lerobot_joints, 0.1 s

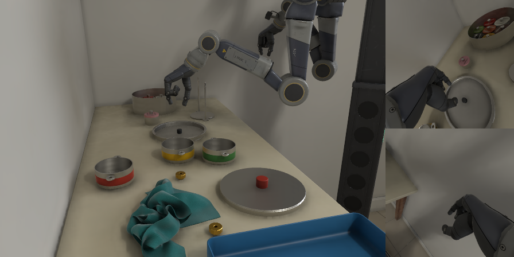R joints 42 5 -42 141 -13 -108 17, 354 -250 223, 4 -2 -100, 91 -42 4, 17, tips 15 25 124, 15 70 126, 6 43 74, -10 40 66, -21 39 59. L joints 18 7 6 110 5 -78 -8, 454 338 117, 4 1 -100, -96 -26 -4, 21, tips 15 -22 125, 15 -72 125, 6 -43 74, -10 -40 66, -22 -39 59. Torso joints 710. Base. Camera -169 1228 404, 50 -80 -34, -85 -53 -3
{"right_j1.pos": 42.2, "right_j2.pos": 4.7, "right_j3.pos": -42.1, "right_j4.pos": 141.2, "right_j5.pos": -13.5, "right_j6.pos": -108.0, "right_j7.pos": 17.2, "right_grip.pos": 17, "right_thumb_x.pos": 14.9, "right_thumb_y.pos": 24.5, "right_thumb_z.pos": 124.3, "right_index_x.pos": 14.9, "right_index_y.pos": 69.5, "right_index_z.pos": 125.7, "right_middle_x.pos": 5.8, "right_middle_y.pos": 42.9, "right_middle_z.pos": 74.1, "right_ring_x.pos": -9.5, "right_ring_y.pos": 40.1, "right_ring_z.pos": 65.8, "right_little_x.pos": -21.2, "right_little_y.pos": 38.6, "right_little_z.pos": 59.2, "left_j1.pos": 18.0, "left_j2.pos": 6.6, "left_j3.pos": 6.1, "left_j4.pos": 109.7, "left_j5.pos": 5.2, "left_j6.pos": -77.6, "left_j7.pos": -8.3, "left_grip.pos": 22, "left_thumb_x.pos": 14.5, "left_thumb_y.pos": -21.7, "left_thumb_z.pos": 124.9, "left_index_x.pos": 15.3, "left_index_y.pos": -71.9, "left_index_z.pos": 125.3, "left_middle_x.pos": 6.2, "left_middle_y.pos": -43.0, "left_middle_z.pos": 73.9, "left_ring_x.pos": -9.8, "left_ring_y.pos": -40.3, "left_ring_z.pos": 65.7, "left_little_x.pos": -21.5, "left_little_y.pos": -39.4, "left_little_z.pos": 59.3, "t1.pos": 709.9, "forward.pos": 0.0, "left.pos": 0.0, "turn_left.pos": 0.0}

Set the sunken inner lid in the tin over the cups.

{"right_j1.pos": 42.2, "right_j2.pos": 4.7, "right_j3.pos": -42.1, "right_j4.pos": 141.1, "right_j5.pos": -13.5, "right_j6.pos": -108.0, "right_j7.pos": 17.2, "right_grip.pos": 17, "right_thumb_x.pos": 15.0, "right_thumb_y.pos": 24.6, "right_thumb_z.pos": 124.3, "right_index_x.pos": 14.7, "right_index_y.pos": 69.2, "right_index_z.pos": 125.6, "right_middle_x.pos": 5.7, "right_middle_y.pos": 43.0, "right_middle_z.pos": 74.3, "right_ring_x.pos": -9.6, "right_ring_y.pos": 40.1, "right_ring_z.pos": 65.3, "right_little_x.pos": -21.1, "right_little_y.pos": 38.8, "right_little_z.pos": 58.7, "left_j1.pos": 17.8, "left_j2.pos": 1.3, "left_j3.pos": 6.3, "left_j4.pos": 104.9, "left_j5.pos": 3.3, "left_j6.pos": -67.3, "left_j7.pos": -5.3, "left_grip.pos": 21, "left_thumb_x.pos": 14.6, "left_thumb_y.pos": -21.2, "left_thumb_z.pos": 124.8, "left_index_x.pos": 14.7, "left_index_y.pos": -72.3, "left_index_z.pos": 125.5, "left_middle_x.pos": 6.2, "left_middle_y.pos": -43.2, "left_middle_z.pos": 74.2, "left_ring_x.pos": -9.8, "left_ring_y.pos": -40.3, "left_ring_z.pos": 65.8, "left_little_x.pos": -21.3, "left_little_y.pos": -39.3, "left_little_z.pos": 59.1, "t1.pos": 709.9, "forward.pos": 0.0, "left.pos": 0.1, "turn_left.pos": 0.0}
